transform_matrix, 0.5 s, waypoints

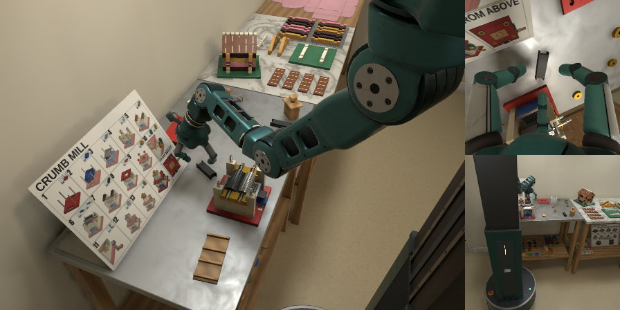R 525 -252 955, 1 -25 -97, -73 -66 17, 64, tips 0 -40 152, 35 20 153, -35 20 152. Base. Camera 130 437 1700, 28 -67 -69, -92 -38 0
matrix: 0.679 -0.734 0.008 0.525 -0.709 -0.658 -0.254 -0.252 0.192 0.167 -0.967 0.955; gripper: 0.064; thumb: 0.000 -0.040 0.152; index: 0.035 0.020 0.153; middle: -0.035 0.020 0.152
base: 0.000 0.000 0.000

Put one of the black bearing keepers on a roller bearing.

matrix: 0.176 -0.984 -0.018 0.522 -0.984 -0.175 -0.035 -0.249 0.032 0.024 -0.999 0.936; middle: -0.035 0.020 0.153
